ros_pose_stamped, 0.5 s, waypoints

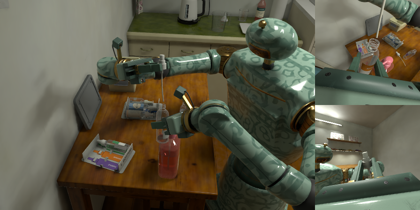R 570 -2 1234, -50 79 36, 87 44 24, 25. L 587 35 1061, 32 -76 -56, -95 -25 -20, 37. Base. Camera 884 604 1618, -36 -71 -60, -90 44 1
right_pose: {position: {x: 0.5701, y: -0.0024, z: 1.2345}, orientation: {x: -0.207, y: -0.527, z: -0.487, w: 0.665}}
right_gripper: {position: 0.0247}
left_pose: {position: {x: 0.5870, y: 0.0345, z: 1.0612}, orientation: {x: 0.671, y: -0.576, z: 0.417, w: 0.212}}
left_gripper: {position: 0.0366}
base: {forward: 0.0000, left: 0.0000, turn_left: 0.000}

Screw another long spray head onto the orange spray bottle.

right_pose: {position: {x: 0.5726, y: -0.0048, z: 1.2122}, orientation: {x: -0.202, y: -0.525, z: -0.490, w: 0.666}}
right_gripper: {position: 0.0205}
left_pose: {position: {x: 0.5869, y: 0.0344, z: 1.0613}, orientation: {x: 0.671, y: -0.576, z: 0.417, w: 0.211}}
left_gripper: {position: 0.0331}
base: {forward: 0.0000, left: -0.0001, turn_left: 0.000}
